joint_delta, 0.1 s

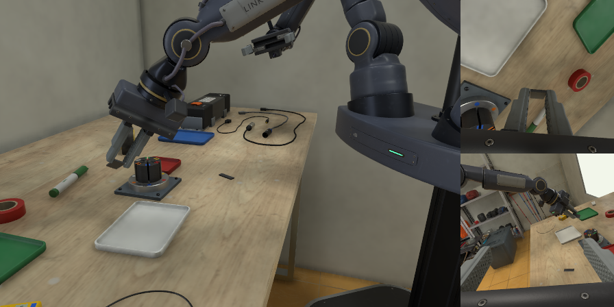R joints 77 14 15 121 56 89 46, 325 -310 281, 57 82 -7, 77 -56 -30, 110. L joints -24 67 -22 60 6 28 -74, 721 19 113, 51 -17 -85, 86 15 49, 19. Torso joints 539. Camera 712 614 319, -28 -90 -33, -95 30 1

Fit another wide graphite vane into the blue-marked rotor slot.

L483493500517465486452495
